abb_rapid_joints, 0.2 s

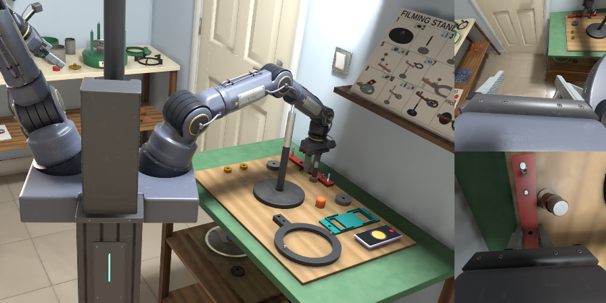R joints 56 63 -11 41 0 58 97, 364 -718 807, 0 1 -100, -40 92 0, 32. L joints 7 -14 -8 121 32 54 76, 371 204 1193, 46 -61 -64, -87 -45 -20, 110. Torso joints 586. Base. Camera -1337 -54 1717, 88 -17 -44, -14 -98 10
T_ROB_R: MoveAbsJ [56.3,63.1,-10.9,41.4,0.2,58.5,96.8], vmax, fine, tool0;
T_ROB_R: g_MoveTo 31.7;
T_ROB_L: MoveAbsJ [7.2,-14.2,-7.7,121.2,32.2,54.2,76.4], vmax, fine, tool0;
T_ROB_L: g_MoveTo 110.0;
Set_torso [586.0];
Set_base [0.0,0.0,0.0];

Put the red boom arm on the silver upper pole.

T_ROB_R: MoveAbsJ [56.0,63.2,-11.2,41.5,0.0,58.2,97.1], vmax, fine, tool0;
T_ROB_R: g_MoveTo 0.0;
Set_base [0.1,-0.1,0.0];
